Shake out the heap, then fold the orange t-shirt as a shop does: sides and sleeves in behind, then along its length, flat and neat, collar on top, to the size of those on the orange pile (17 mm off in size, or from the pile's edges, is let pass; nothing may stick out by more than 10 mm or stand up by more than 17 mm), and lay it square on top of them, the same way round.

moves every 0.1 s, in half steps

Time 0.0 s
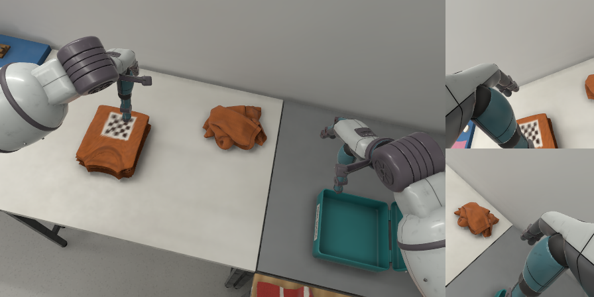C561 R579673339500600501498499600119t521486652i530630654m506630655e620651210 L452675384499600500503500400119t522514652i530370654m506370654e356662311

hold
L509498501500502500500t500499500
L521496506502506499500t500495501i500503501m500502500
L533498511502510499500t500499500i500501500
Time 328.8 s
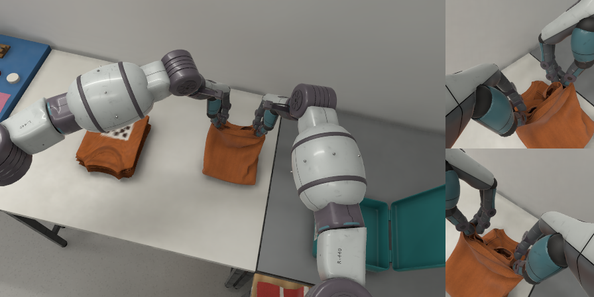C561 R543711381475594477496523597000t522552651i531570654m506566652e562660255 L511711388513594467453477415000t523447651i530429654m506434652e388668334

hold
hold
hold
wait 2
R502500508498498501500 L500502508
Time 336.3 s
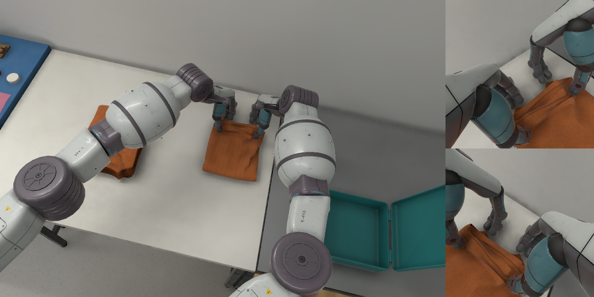C561 R546738402476595478497521598049t521523653i530593654m506592654e550672277 L518739407513595471454480413049t521477653i530407655m506408654e417682320

Rm500502501 L500508500
Lm500498501
R500508500m500503502
Lm500498502
Rt500502500i500499500m500501501 Lt500498500i500502500m500500501
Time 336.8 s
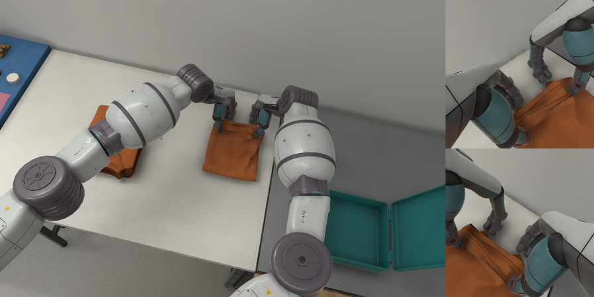C561 R546738402477595479497521598049t521523653i530593654m506592654e550672277 L518739407513595472454480413050t521477653i530407655m506408654e417682320

R499510498 L499508498t501497500m500499501
R501510496t501507499i500496500m500499500 L497508497t501491499i500505499m500501500
R500510494t501514498i500492499m500496500 L496508495t501484497i500510498m500504499
R500510492t501516497i500491499m500495500 L496508495t502478495i499514497m500507499
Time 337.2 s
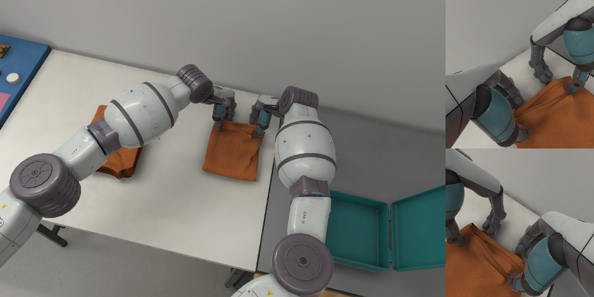C561 R546739402477595479497521598039t522530652i530589654m506590653e550672276 L518740407512595472454480413037t522469652i530412654m506410653e414682322

R500508492t501519496i500488498m500494500 L498506494t502479494i499514497m500508499
R502506493t502519495i500487497m500493499 L498504494t501484496i500511498m500507499
R502506493i500489497m500493499 L498504494i500507499m500506500
R502504493t501509497i499492498m500494499 L496502495t500494499i500505499m500506499
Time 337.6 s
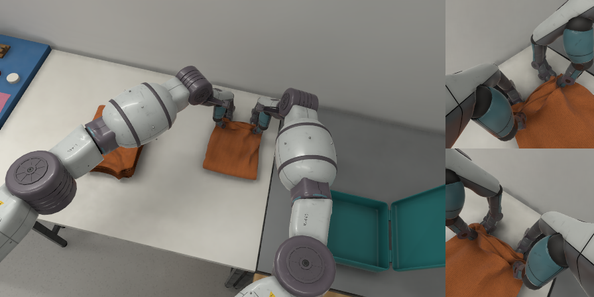C561 R546739400476595478497522598006t524551648i530575651m506581652e551672275 L517740405512595471454480413006t524449648i530426651m506418652e411683324

R500502494t500505499m500495500 Lt499500501i500502500m500504500
R498500494t500505499i500494499m500496500 L497502497t499504502i500499501m500501501
R500500494t499500501i500497500m500498501 L498502494t499506503i500498502
Rt499495502i500500501m500500501 L496500493t499503502i500500501m500501501
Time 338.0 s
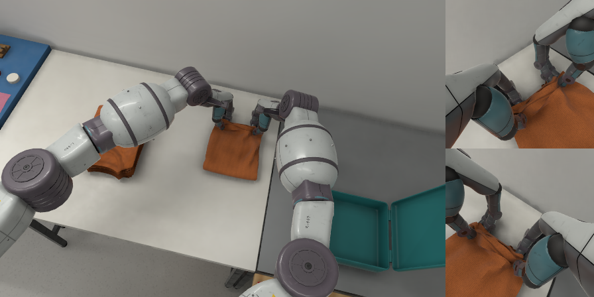C561 R546740399476595478497522598003t523552648i530574652m506576652e552672273 L517740405512595471454480413009t523452650i529425653m506421653e408683326

R501502496t499496502i500499501 L498502494t500498500i500503500m500503500
R500502494t499498501m500499500 L497502497t500493498i500506498m500504499e487496506
R500502494t500501501i500498500m500499501 L498502494t500492497i500506498m500504499e490494507
R500502494t500503500i500497500 L496502495t500492497i500506498m500504499
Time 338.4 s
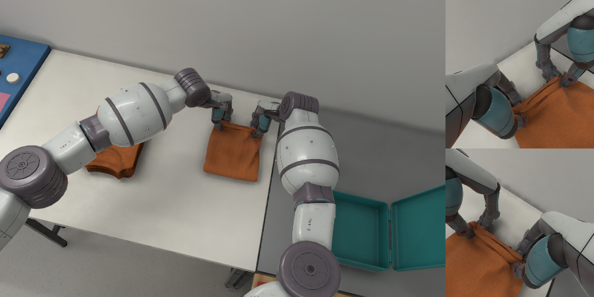C561 R546740398476595478497522598005t522548650i530573653m506575652e553672272 L516741404512595471454480413004t523450650i530428652m506424653e405683327

R500502494i500497499m500499500 L498502494t499499500i500501500m500501500
R502504493t500505499i500495499m500497500 L497500497
R501504496t500508498i500494498m500496500 L498500494t499499500i500502500
R501502496t501509497i500493498m500497500 L497502497t500498500
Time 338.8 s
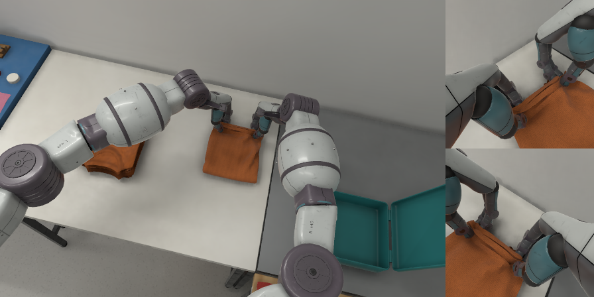C561 R546740397476595478497522598002t523550651i530572653m506573653e554671271 L515741402512595471454480413004t523451651i530428653m506425653e403683328

Rt501512496i500490497m500496499 Lt500497499m500502500
R499502498t501514494i500488496m500496498 L499502498i500503499
Rt501512496i500490497m500497499 Lt500495499i500504499m500502500
Rt500505498i499494498m500499500 Lm500502500
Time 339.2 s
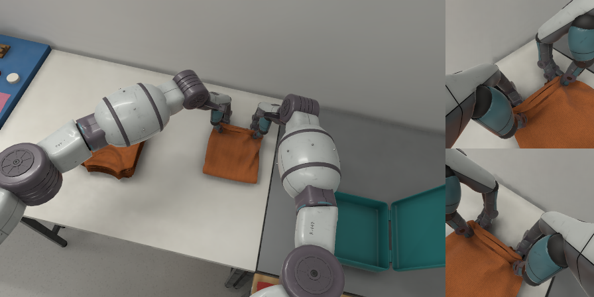C561 R546740396476595478497522597000t523551651i530572654m506570652e554671270 L515741402512595471454480413003t523450651i530428653m506426653e402683329

Rt500503500i499495499m500501501 Lt500493498i500506499m500503500
Lt500490496i500508497m500504499
Rt500504499m500499500 Lt500487495i500510496m500505498
Rt500505498i500494498 Lt501484494i499512496m500506498
Rt500508497i500492497m500498499 Lt500487496i499510497m500504499
Rt500506498i500493498m500498500 Lt500494498i500505499m500501500
Ri500494498m500499500 L500500500t500495499m500501500
R499496498 L500494500t500492498i500507498m500502500
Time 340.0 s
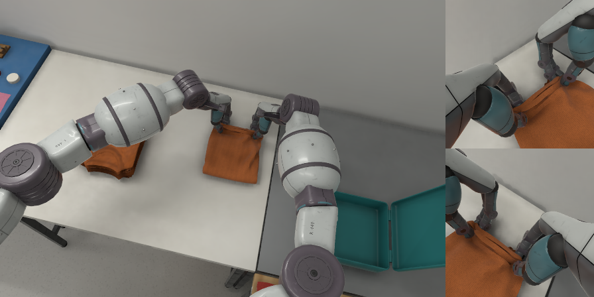C561 R546740396476595478497522597000t523551651i530572654m506569653e554671270 L515741402512595471454480413002t523450652i530429654m506428654e402683329

R499488498502500499500 L499488498t499493498i499506498
R501480496 L501480496502500499500t499494498
R500474494503500501500 L498474494m500503499
R498470492503500501500 L498470494i500507498
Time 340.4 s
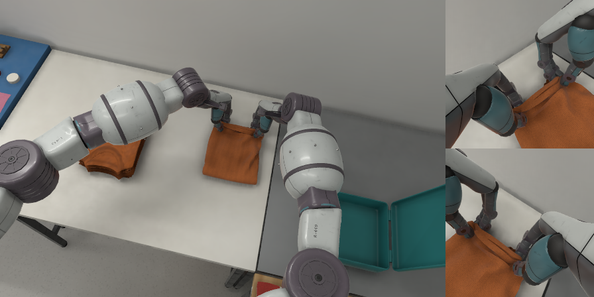C561 R546735395476595479497520598000t522551651i530571654m506569653e556670268 L515736401513595472454480413001t523450652i529429654m506428654e400681330

R498470492503502501500 L496468495501500497500t500493498
R498468492503502501500 L500468492
R498468492502500499500 L498470494502500499500
R500470494502500499500 L498472494
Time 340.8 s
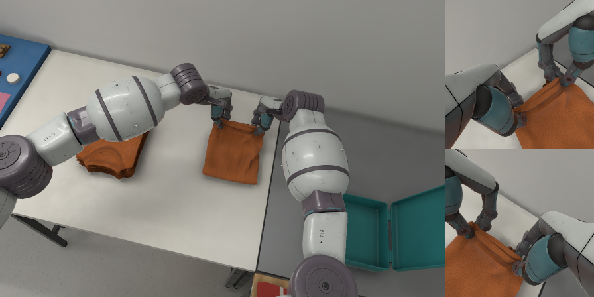C561 R545729394476595481497519598000t522551651i530571654m506569653e557667265 L515730400514595473454482413001t523450652i529429654m505429654e397678331

R500474494503500501500e507496487 L496472495
R498476494503500501500e507498487 L498476494
R498482494e505496488 L501482496502500499500
R499490498e501496496 L501490497
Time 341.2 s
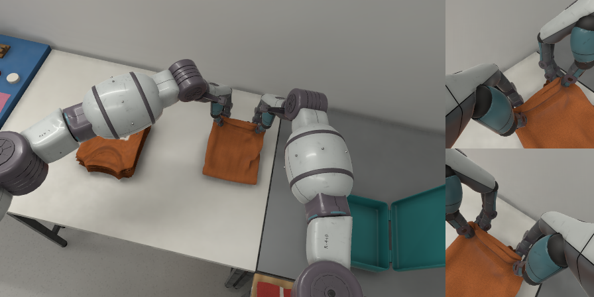C561 R545724392476595483498517599000t522551651i530571654m506569653e559666263 L514725399514596474454483413001t523450652i529429654m505429654e395676332

R500498500500500500500e501500496
Re500500500
hold
L500498500
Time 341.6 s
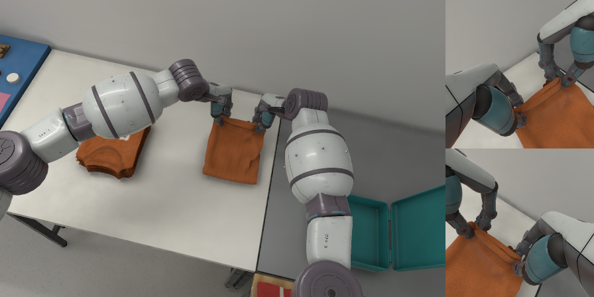C561 R545724393476595483498517599000t522551651i530571654m506569653e559665262 L514725399514596474454483413001t523450652i529429654m505429654e395675332

hold
hold
hold
hold
R497486490502500499500 L497486490e484486503
